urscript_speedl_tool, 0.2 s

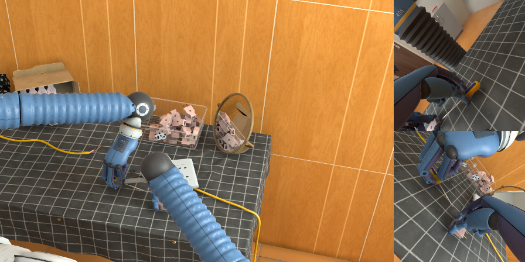R -74 1309 1258, 0 100 -6, 8 6 99, 5, tips 16 30 145, 15 65 142, 7 34 75, -9 36 58. L -193 1293 1335, -1 100 1, 48 -1 88, 11, tips 14 -28 145, 23 -55 143, 5 -52 142, -9 -36 58. Camera 1936, 2 64 77, 100 -3 0

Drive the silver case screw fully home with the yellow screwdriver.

speedl(in_tool([-0.002, -0.010, 0.000, 0.00, -0.04, -0.55]), a=5) # right
rq_move(255) # right
set_thumb([0.000, 0.000, 0.000]) # right
set_index([0.000, 0.000, 0.000]) # right
set_middle([0.000, 0.000, 0.000]) # right
set_ring([0.000, 0.000, 0.000]) # right
speedl(in_tool([-0.001, 0.000, 0.000, 0.00, 0.00, 0.00]), a=5) # left
rq_move(254) # left
set_thumb([0.000, 0.000, 0.000]) # left
set_index([0.000, 0.000, 0.000]) # left
set_middle([0.000, 0.000, 0.000]) # left
set_ring([0.000, 0.000, 0.000]) # left
